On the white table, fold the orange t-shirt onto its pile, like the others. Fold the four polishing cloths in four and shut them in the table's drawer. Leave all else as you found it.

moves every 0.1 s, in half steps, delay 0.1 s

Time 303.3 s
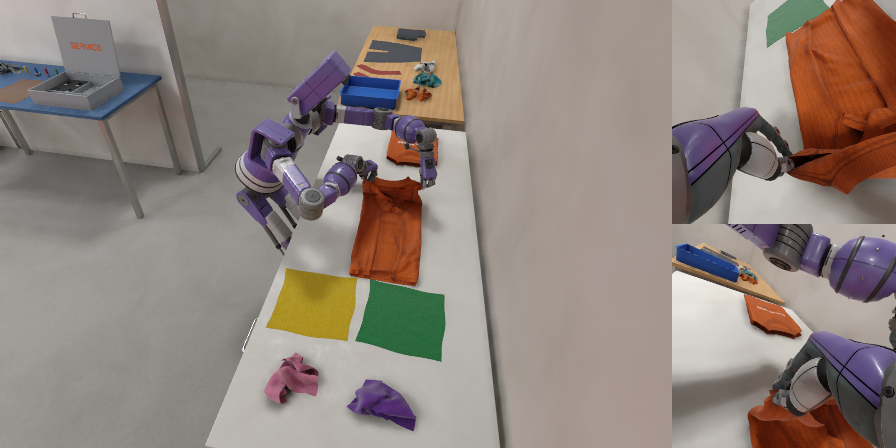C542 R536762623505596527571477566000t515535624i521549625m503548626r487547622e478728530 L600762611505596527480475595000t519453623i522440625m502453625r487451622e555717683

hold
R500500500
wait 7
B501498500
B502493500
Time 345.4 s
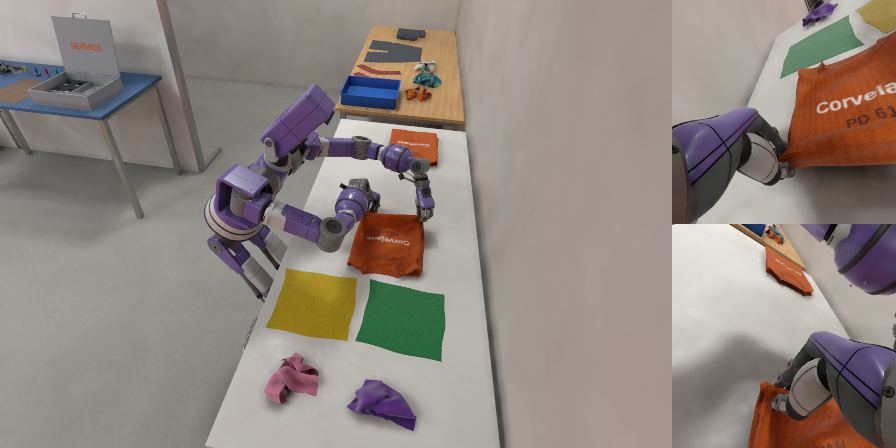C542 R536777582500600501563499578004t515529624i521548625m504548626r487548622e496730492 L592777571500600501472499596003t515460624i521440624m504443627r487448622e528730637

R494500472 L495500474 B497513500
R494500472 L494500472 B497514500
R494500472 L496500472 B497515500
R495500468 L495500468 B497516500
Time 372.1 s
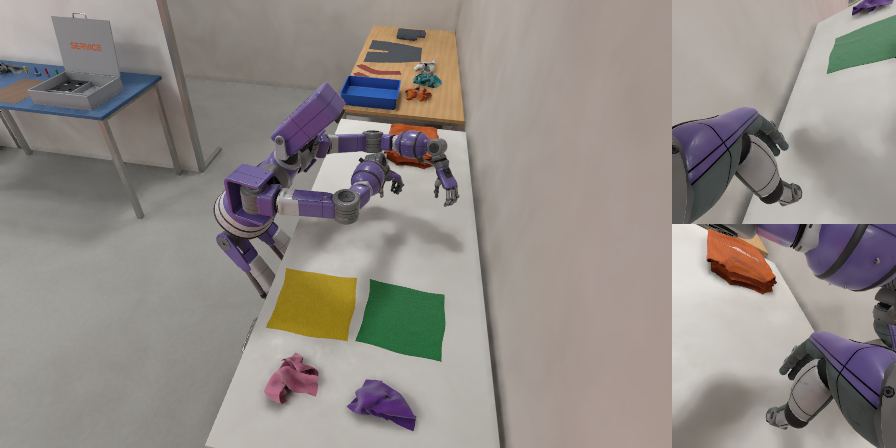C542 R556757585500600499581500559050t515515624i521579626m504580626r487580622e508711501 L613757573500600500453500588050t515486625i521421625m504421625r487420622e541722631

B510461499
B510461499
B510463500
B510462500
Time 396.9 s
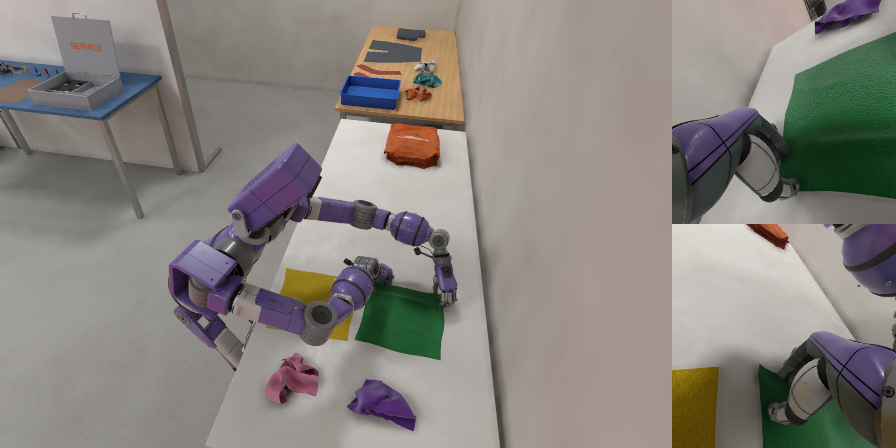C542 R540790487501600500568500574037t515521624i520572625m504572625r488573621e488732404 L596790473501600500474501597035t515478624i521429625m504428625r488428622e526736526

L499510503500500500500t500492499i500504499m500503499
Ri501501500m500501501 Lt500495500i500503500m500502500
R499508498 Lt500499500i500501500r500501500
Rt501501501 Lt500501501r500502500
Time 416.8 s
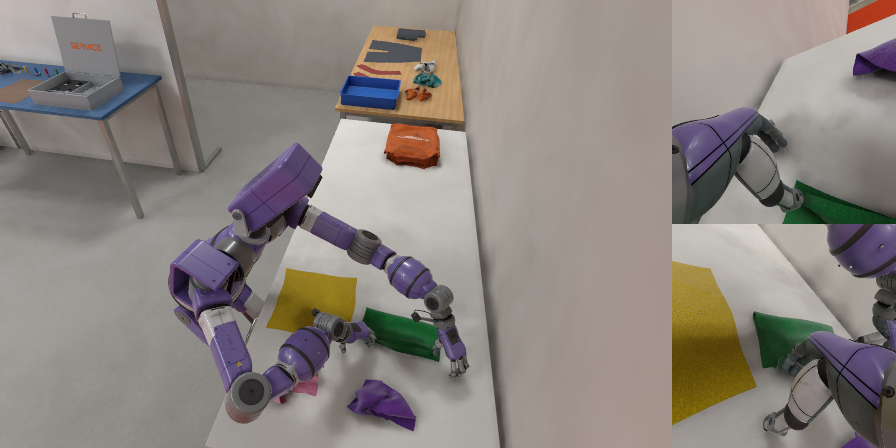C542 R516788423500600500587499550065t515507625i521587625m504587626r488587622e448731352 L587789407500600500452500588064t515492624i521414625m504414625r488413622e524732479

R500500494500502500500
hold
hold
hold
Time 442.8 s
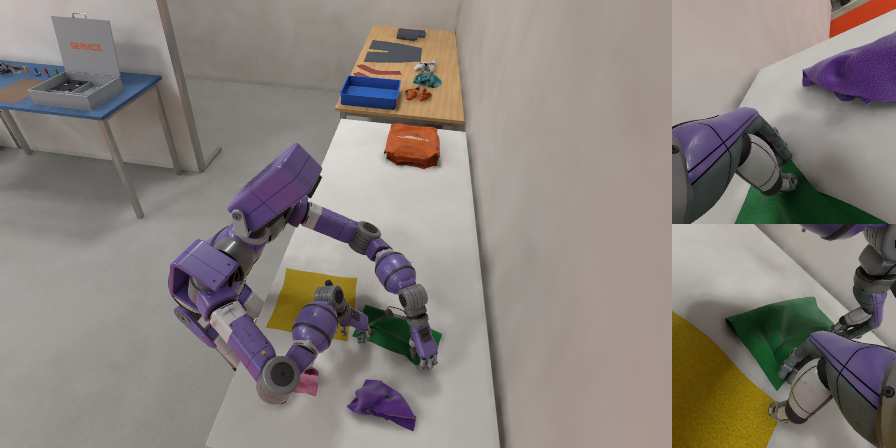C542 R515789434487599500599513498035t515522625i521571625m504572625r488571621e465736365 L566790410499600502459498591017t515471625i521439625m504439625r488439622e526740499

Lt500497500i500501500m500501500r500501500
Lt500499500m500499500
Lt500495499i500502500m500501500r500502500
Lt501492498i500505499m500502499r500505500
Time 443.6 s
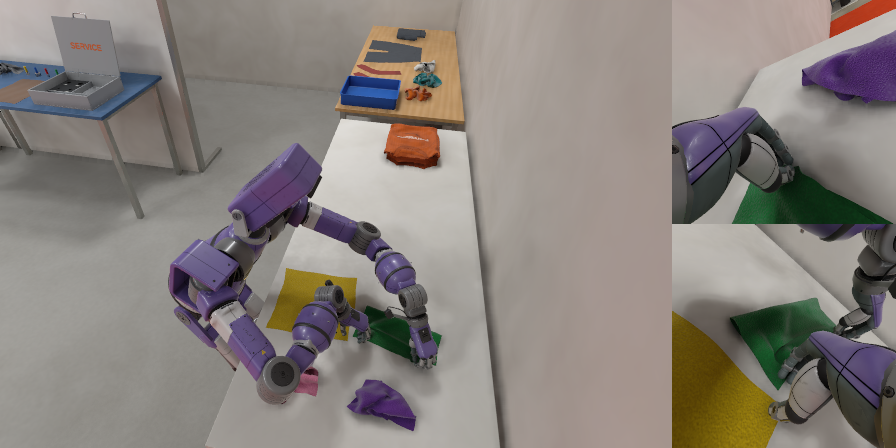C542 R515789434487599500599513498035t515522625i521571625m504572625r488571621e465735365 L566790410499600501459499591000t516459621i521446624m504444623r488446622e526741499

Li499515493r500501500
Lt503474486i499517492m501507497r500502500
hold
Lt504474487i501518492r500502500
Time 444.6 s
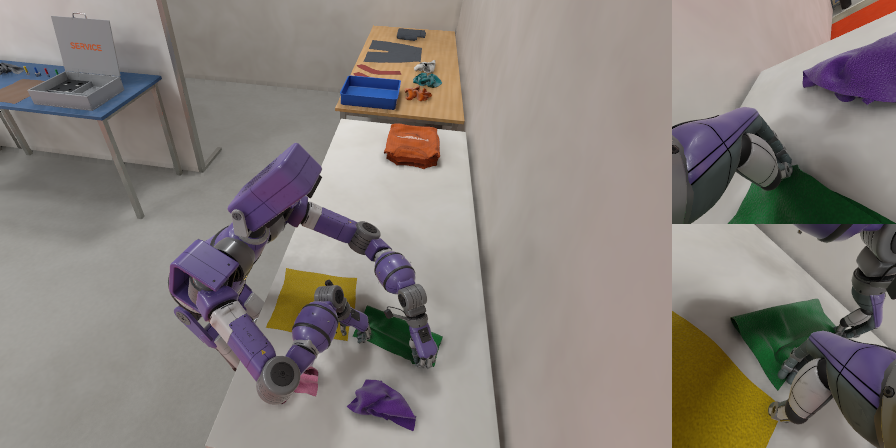C542 R515789434487599500599513499034t515522625i521571626m504572625r488571621e465735365 L566790410500600500459500591000t515458622i518446625m504447623r488449622e526741499

R497506499i500501500 Lr500501500
Li501520491
L502502499500500500500r500501500
R500506500 L501504502m501507497
L500504506i498520491m501507497
L503498509503500501500t503476487m501507497r500501500
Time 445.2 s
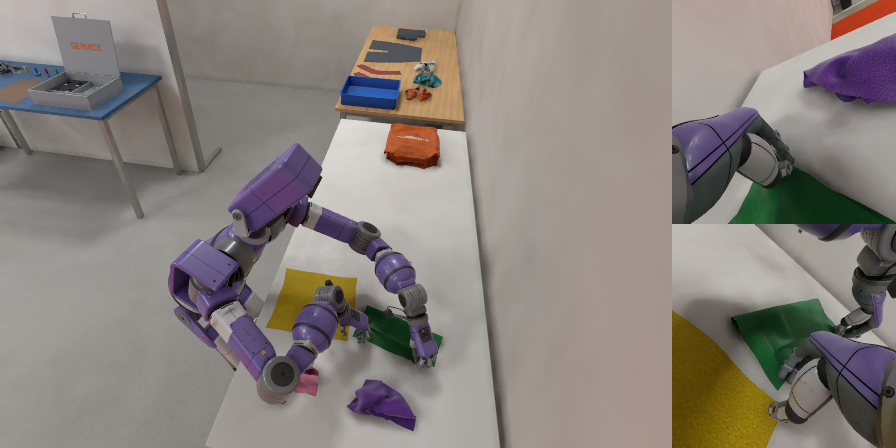C542 R515789434487599500599513499035t515522625i521571625m504572625r488571621e465735365 L566790410500600499459501591000t516453620i522448624m504448623r488450622e526741500

Ri500501500 L506490511
L506484511i496519491m501507497
L505480509r500501500
L505480509m501507497
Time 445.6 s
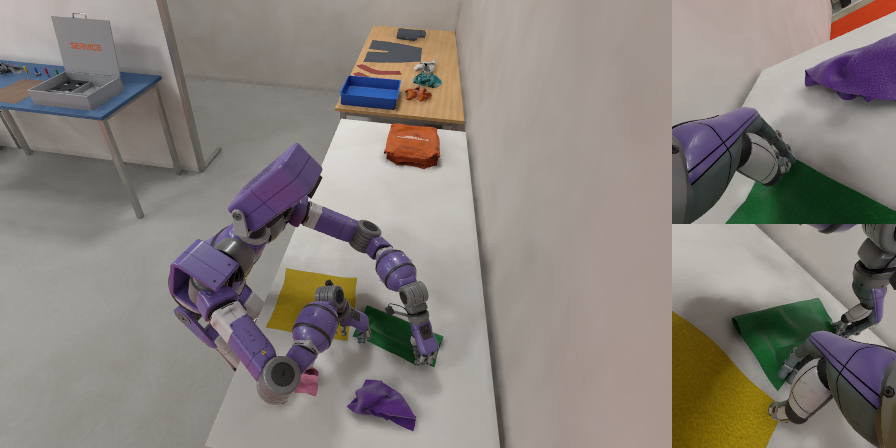C542 R515789434487599500599513499035t515522625i521571625m504572625r488571621e465735365 L567788412500600500459499591000t516451620i523447625m504449623r488451622e526740501

L503482509i496521490
L503486508
R497506499 L503492503t503477487r500501500
L503496501m500507496
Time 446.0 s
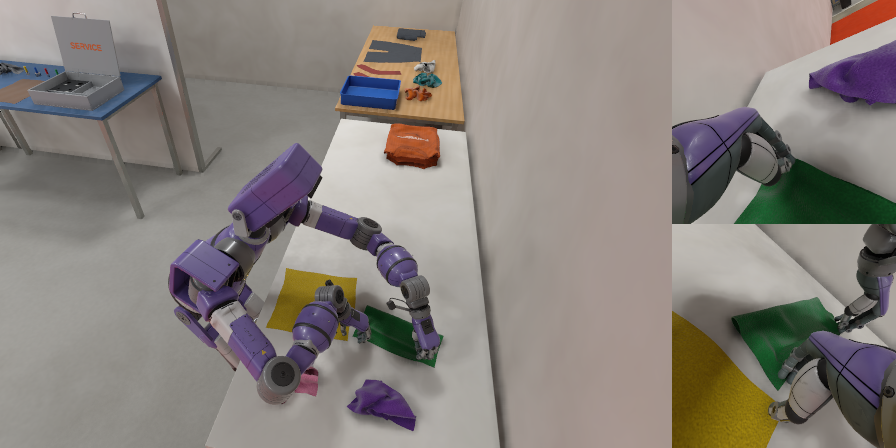C542 R515789434487599500599513499035t515522625i521571625m504572625r488571621e465735365 L568784414500600500459500591000t517451620i523447626m505450624r488452622e527738503

hold
Lm500508496
Li497522489
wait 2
L503498503t504476486i498523489
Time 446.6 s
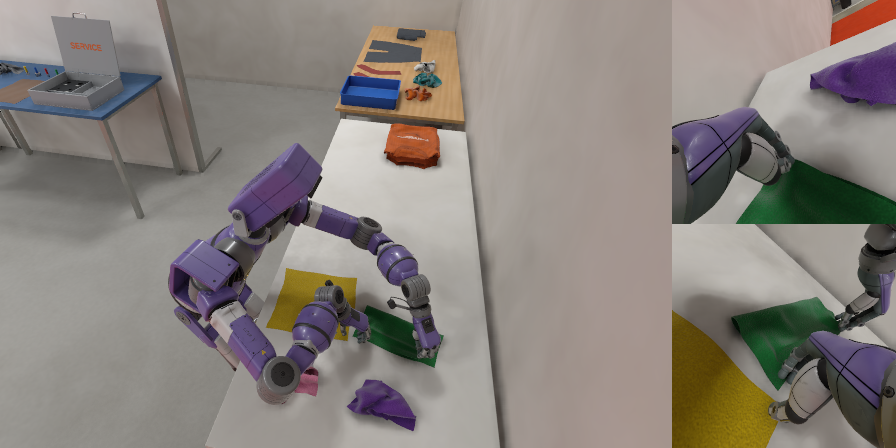C542 R515789434487599500599513499035t515522625i521571625m504572625r488571621e465735365 L568784414500600500459499591000t516451621i521446626m504450624r488453622e527738503

L505494507
L509490512
L512486515500498500500
L515484518
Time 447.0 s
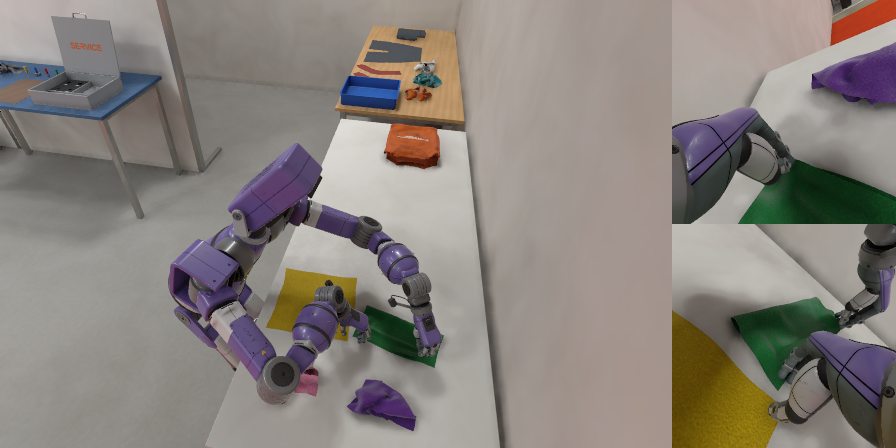C542 R515789434487599500599513499035t515522625i521571625m504572625r488571621e465736365 L569782416500600501459499591000t516451621i521447626m504450624r488453622e527737504

L518484521499498498500
L520486520
L522490520500498500500
L524494519
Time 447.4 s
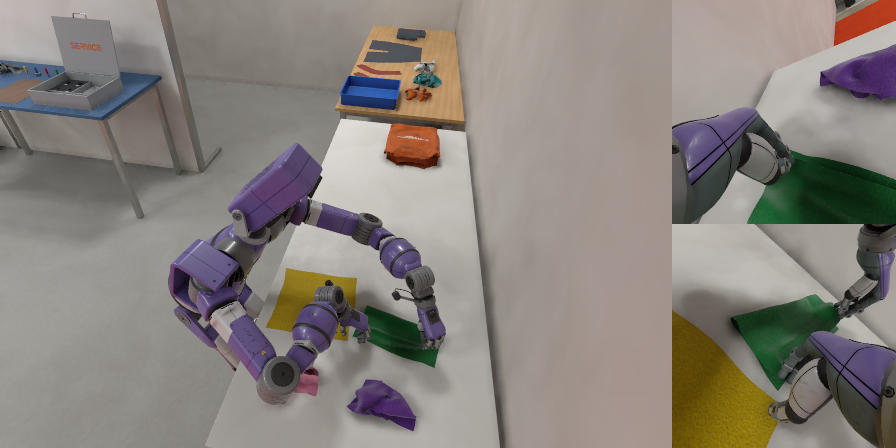C542 R515789434487599500599513499035t515522625i521571625m504572625r488571621e465736365 L573779420501600500458500591000t516451621i521447626m504450624r488453622e528736507

Ri500501501 L524494519500496500500
L523494517
L523498515500496500500
L519500510
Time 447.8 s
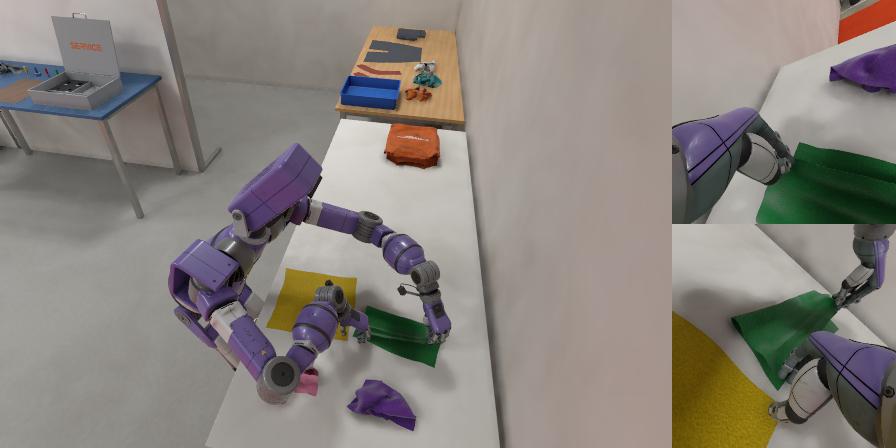C542 R515789434487599500599513499035t515522625i521571626m504572625r488571621e465735365 L578778424500600500456500590000t516451621i521447626m504450624r488453622e528735508

L513500506500498500500
L507500502
hold
hold
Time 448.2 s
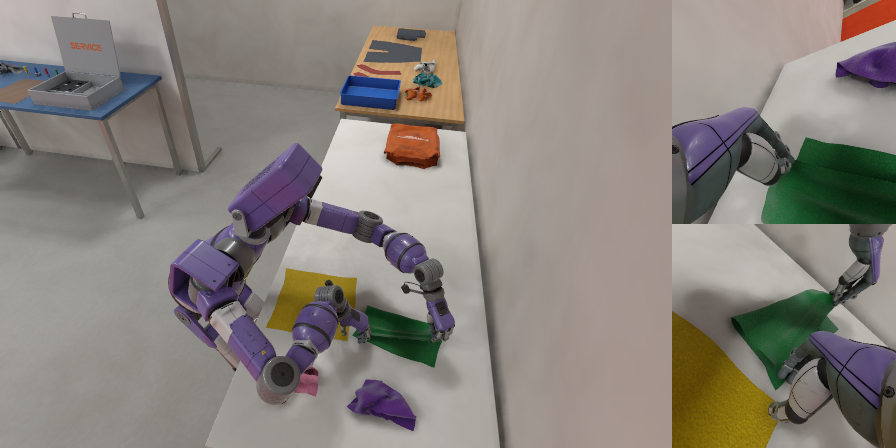C542 R515789434487599500599513499035t515522625i521572626m504572625r488571621e465735365 L580778425500600500454500589000t516451621i521447626m504450624r488453622e528735507

R498506501i501501500
hold
L500500496
L498502490
Ri500500499 L498506484
L497510480
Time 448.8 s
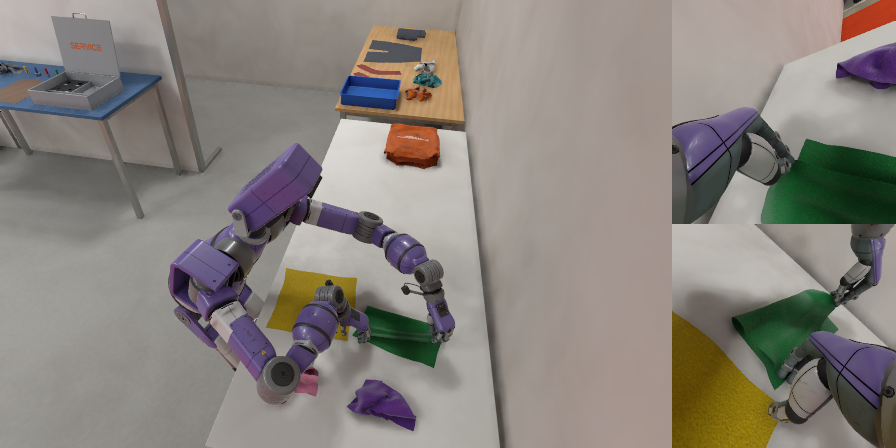C542 R515789434487599500599513498035t515522625i521572625m504572625r488571621e465735365 L580778423500600500454500589000t516451621i521447626m504450624r488453622e528735506

Ri500499500 L495514474
L494516472
L494518472
R497506499 L495518474
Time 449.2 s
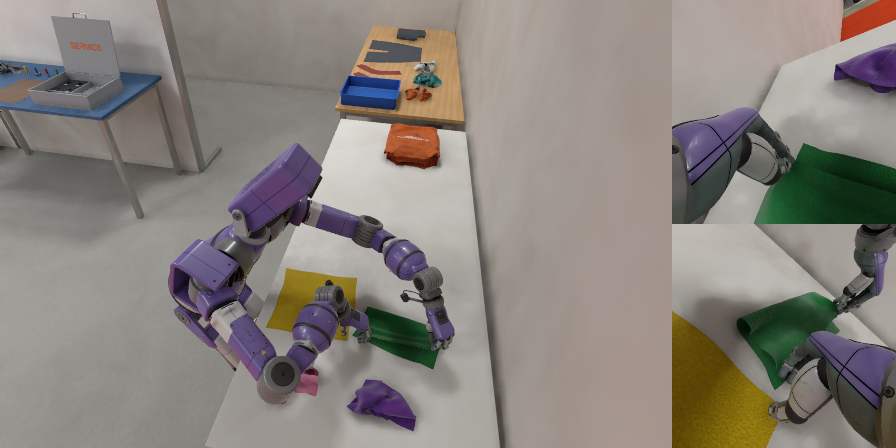C542 R515789434487599500599513498035t515522625i521572625m504572625r488571621e465735365 L579781417500600500454500589000t516451621i521447626m504450624r488453622e528736501

Ri500498500 L495520476
L495522476
L494522479e498502482
L496520484
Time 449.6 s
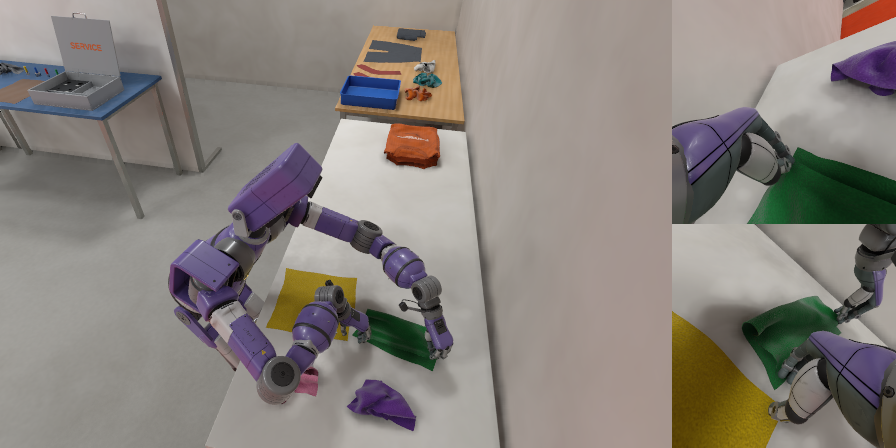C542 R515789434487599500599513498035t515522625i521572625m504572625r488571621e465735365 L577786412500600500454500589000t516451621i521447626m504450624r488453622e527737496

L498514488
Ri500498500 L498512490
hold
hold
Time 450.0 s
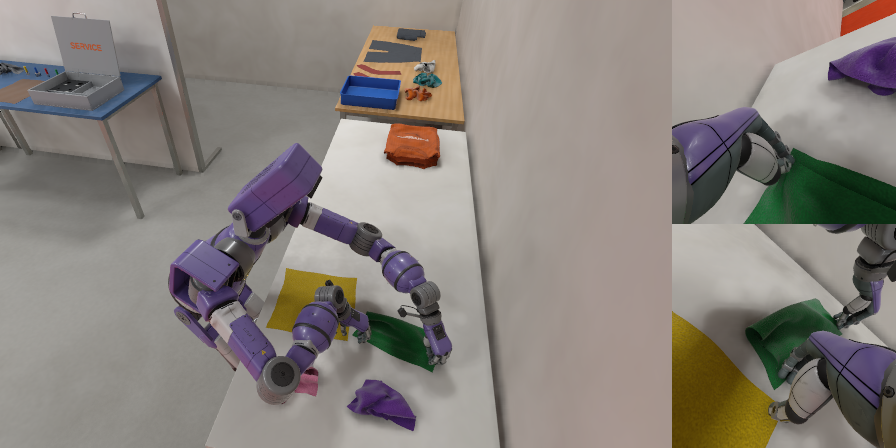C542 R515789434487599500599513498035t515522625i521572625m504572625r488571621e465735365 L577788410500600500454500589000t516451621i521447626m504450624r488453622e526738494

hold
Ri500498500 Lt503480489i498519491m501505497r500498500
Lt501497498i499506496m500495500r499490501
Lt499518503i500489500m500484501r500485500
Lt499525504i500485500r500483500
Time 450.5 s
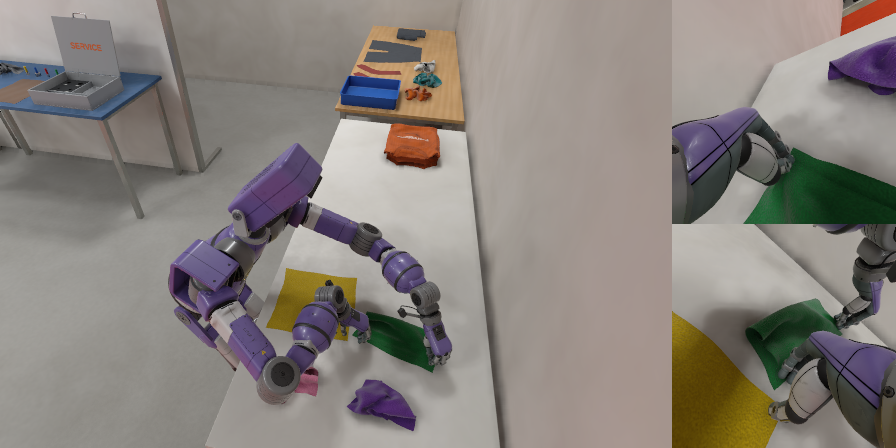C542 R515789434487599500599513498034t515522625i521571625m504572625r488571621e465735365 L577788411500600500454500589000t515454621i521445625m504445624r487445622e526738494

Lt500525503i500487500m500485501r501490499
Lt500513501i500492500m500492501r500491500
R498506501 Lt500504500m500496501
Lr500496500
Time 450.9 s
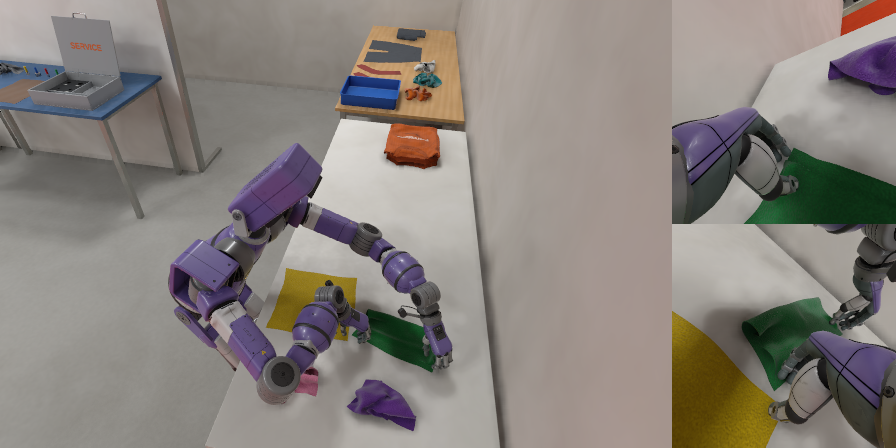C542 R515789434487599500599513498034t515522625i521570625m504572625r488571621e465736365 L577788411500600500454500589030t515477624i521432625m504431625r488432622e526738494

hold
Ri500501500 Lt500499500
hold
hold
Ri500501501
Ri500502501
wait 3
Ri501503500
hold
hold
R498498501500500500500t500503499i500501500r500496500 L499486498
R498488501t501510498i500496500m500498500r500495500 L499472498
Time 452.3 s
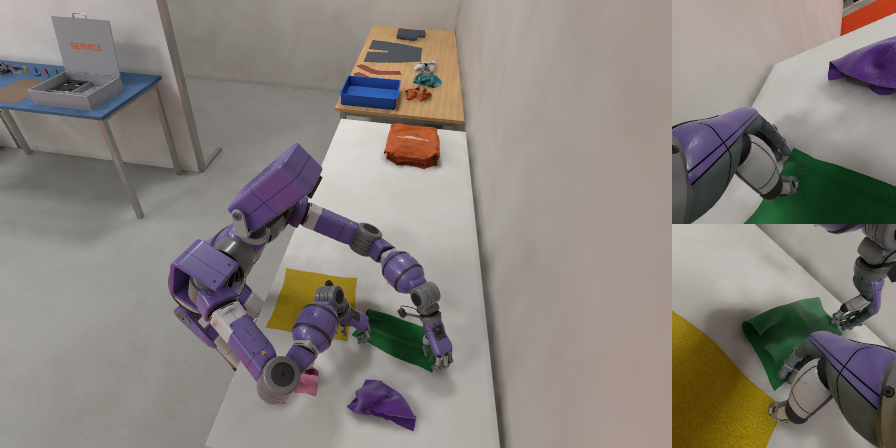C542 R515789434487599500599513498034t515522625i521571625m504572625r488571621e465735365 L577788410500600500454500589030t515476624i521431625m504431625r488430622e526737494

R500480500499500498500t500502499i500501500m499500500r500498500 L499462498
R502476499500500496500t500508499i500496500m500498500r500498500 L497460503
R504478500500498494500t499496501i500500501r500502500 L491464516500498500500
R507482502t500503500i500497500r500497500 L485472535500496500500
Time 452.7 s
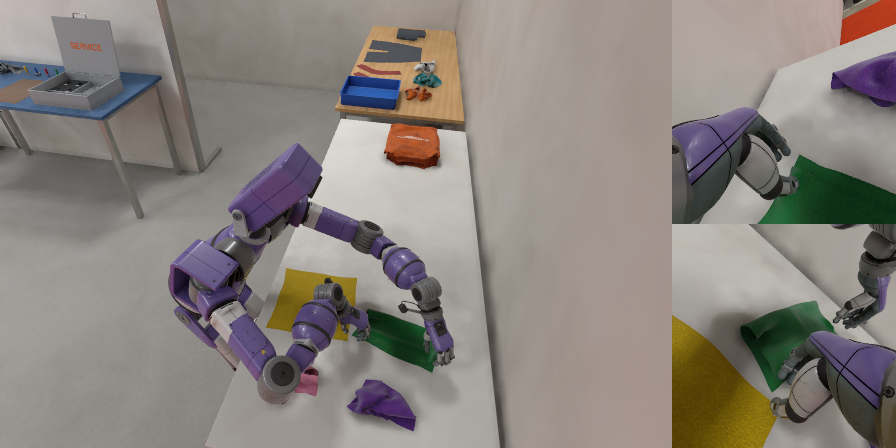C542 R515785434489599500599511499026t515529623i521569625m504570625r488568621e465734364 L576780411500600500454500589030t515476624i521431625m504431625r488430622e528735497

R510486503500496496500t500495501i500501500r500502500 L475480558498496501500
R510490505500496496500 L467484574
R510492505500496496500 L460488583501498502500e495498598
R512494504500498496500 L455490587501496502500
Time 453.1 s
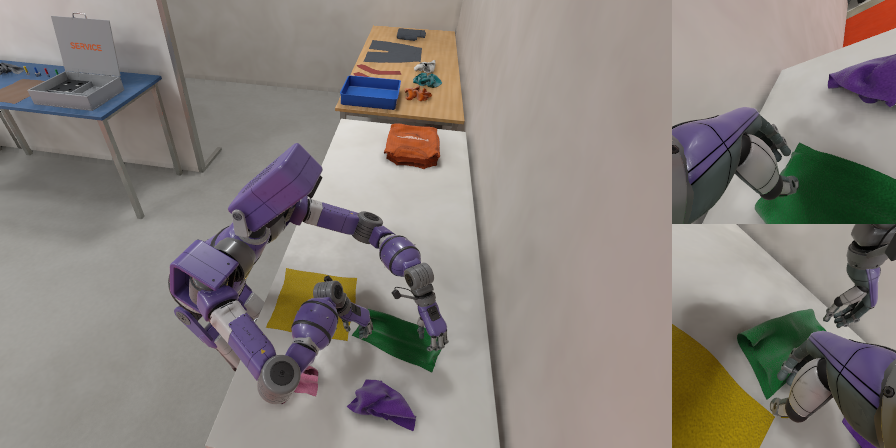C542 R517782435492600500600508501029t515525624i521569625m504569625r488569621e466732364 L571776423501600499452501588030t515476624i521431625m504431625r488430622e528735515

R511496502500498496500 L452494584501496502500
R510496503500496496500 L450496578
R507498502499496496500 L449500564501498502500
R506500500499498496500 L448504555
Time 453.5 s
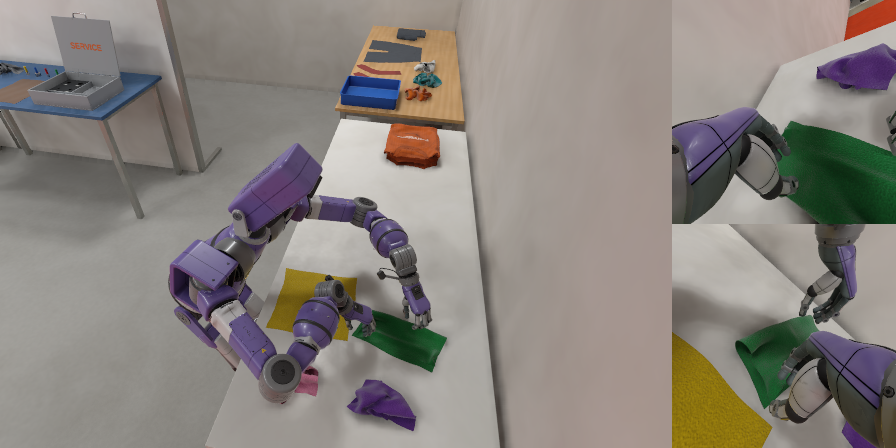C542 R520781435495600500600505504030t515524624i521570625m504569625r488570621e466732365 L560774441501600499450501587030t515476624i521431625m504431625r488430622e523735534

R507500502 L444508550
R507500502501500497500 L443510547
R507500502 L439514544501498502500
R504502500499500498500 L437516542e471488553
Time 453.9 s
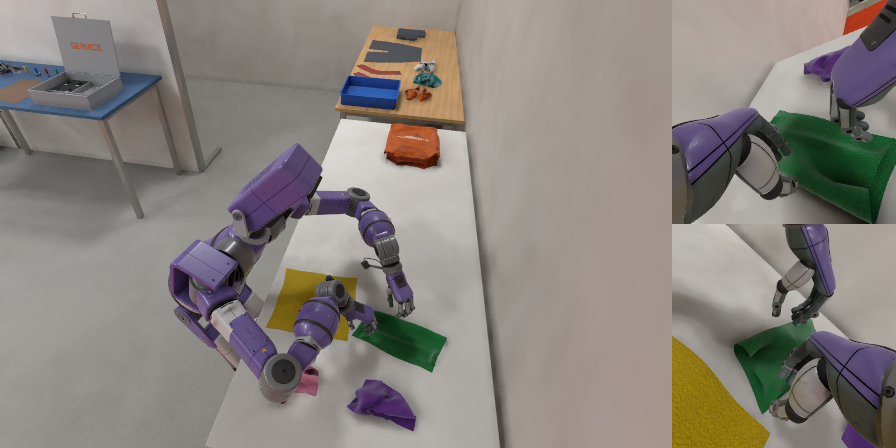C542 R521781436498600500600502504030t515524624i521570625m504569625r488570621e466732365 L548776451500600499449501586030t515476624i521431625m504431625r488430622e517734547

R504500500499498498500 L439518537
L445518531
R504500499 L456516520
R502500499499500498500 L471510513
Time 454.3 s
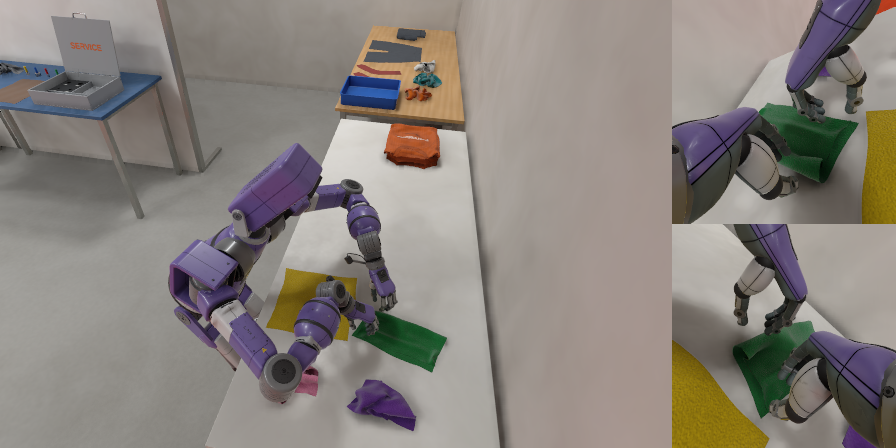C542 R522781436498600500600502505030t515524624i521570625m504569625r488570621e466732365 L536779459500600500448501586030t515476624i521431625m504431625r488430622e512733555

L484506508
L494502502500500500500
hold
hold
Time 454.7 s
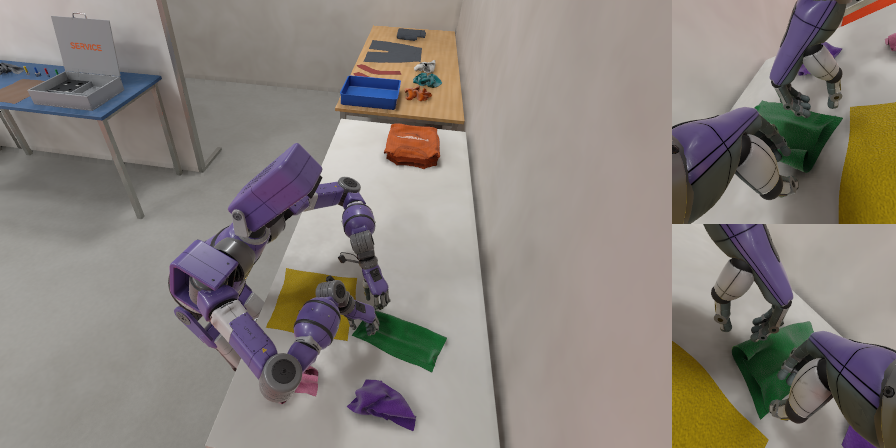C542 R522781436499600499600501505030t515524624i521570625m504569625r488570621e466732365 L533780460500600500448501586030t515476624i521431625m504431625r488430622e511733556

R500504500 L499502496
R501506502 L495504491
R503512501502498499500 L493508486
R503516501 L492510484
